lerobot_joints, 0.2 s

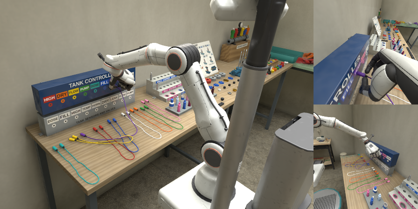R joints -7 30 83 -68 60 114, 824 -38 163, 51 5 -86, 10 -99 0, 5, tips 24 48 154, 25 86 157, 9 63 99, -14 57 87, -31 56 79. Torso joints 474. Base. Camera -294 652 746, 66 -60 -46, -65 -76 6
{"j1.pos": -7.4, "j2.pos": 30.1, "j3.pos": 82.6, "j4.pos": -67.8, "j5.pos": 59.8, "j6.pos": 114.3, "grip.pos": 4, "thumb_x.pos": 24.3, "thumb_y.pos": 47.6, "thumb_z.pos": 154.3, "index_x.pos": 25.0, "index_y.pos": 85.9, "index_z.pos": 157.1, "middle_x.pos": 9.2, "middle_y.pos": 63.0, "middle_z.pos": 98.5, "ring_x.pos": -14.1, "ring_y.pos": 56.7, "ring_z.pos": 86.6, "little_x.pos": -30.7, "little_y.pos": 55.6, "little_z.pos": 78.5, "t1.pos": 473.6, "forward.pos": 0.0, "left.pos": 0.0, "turn_left.pos": 0.0}

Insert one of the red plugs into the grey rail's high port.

{"j1.pos": -7.4, "j2.pos": 30.1, "j3.pos": 82.6, "j4.pos": -67.8, "j5.pos": 59.8, "j6.pos": 114.3, "grip.pos": 4, "thumb_x.pos": 24.6, "thumb_y.pos": 47.2, "thumb_z.pos": 154.4, "index_x.pos": 24.5, "index_y.pos": 85.6, "index_z.pos": 156.9, "middle_x.pos": 9.2, "middle_y.pos": 63.0, "middle_z.pos": 101.5, "ring_x.pos": -14.1, "ring_y.pos": 56.7, "ring_z.pos": 91.6, "little_x.pos": -29.7, "little_y.pos": 55.6, "little_z.pos": 83.5, "t1.pos": 473.6, "forward.pos": 0.0, "left.pos": 0.0, "turn_left.pos": 0.0}
